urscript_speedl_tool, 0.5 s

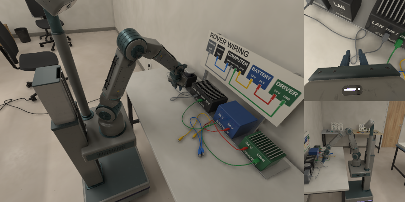R 213 650 862, 26 90 34, 80 0 -60, 26. Base. Camera 1540, 3 67 74, 100 -4 0

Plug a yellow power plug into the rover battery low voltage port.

speedl(in_tool([-0.163, 0.139, -0.064, 0.18, -0.07, -0.42]), a=5)
rq_move(195)
set_base([0.000, 0.000, 0.000])
